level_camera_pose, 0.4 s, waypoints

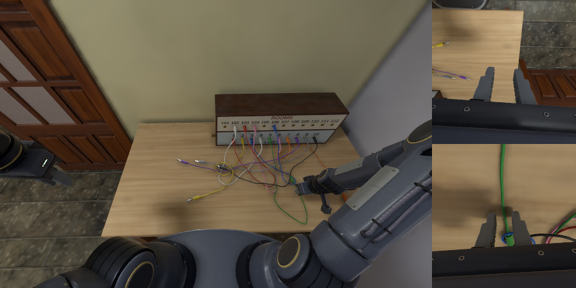R 382 750 316, -4 97 26, -99 0 -15, 22. L -384 390 190, 0 99 11, -100 0 4, 28. Base. Head 0 52. Camera 773, 0 79 61, 100 0 0
R596687329496597526401500485022 L404598297500599511400500504028 B500500500 E500500

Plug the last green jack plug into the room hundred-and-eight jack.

R596689329
